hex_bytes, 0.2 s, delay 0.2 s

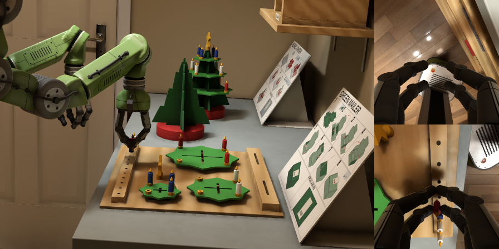R -125 504 1653, 0 100 0, -100 0 0, 0, tips 18 -7 146, 18 6 146, -18 12 147, -18 -12 147. L -323 515 1857, -1 100 0, 79 1 -61, 26, tips 18 21 146, 18 -21 147, -18 -21 147, -18 21 147. Base. Camera 578, 1 26 97, 100 -6 0

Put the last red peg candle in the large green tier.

8935D0809800800800FFF800800800800800800800800800800800800804803802800800800CAB800800800800800800800800800800800800800800800
